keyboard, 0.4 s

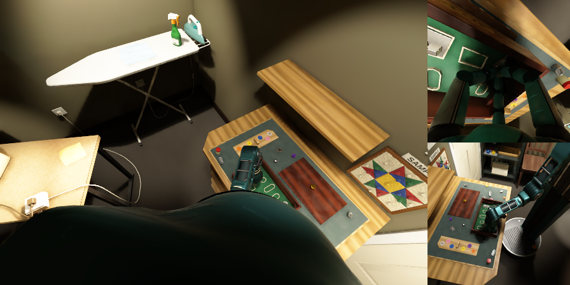R 168 875 322, -6 97 22, -50 -22 84, 8, tips 0 -12 151, 11 6 151, -10 6 151. Base. Camera 917, 0 86 52, 100 0 0

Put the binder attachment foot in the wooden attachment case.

> f2 x8 middle 1 0 0
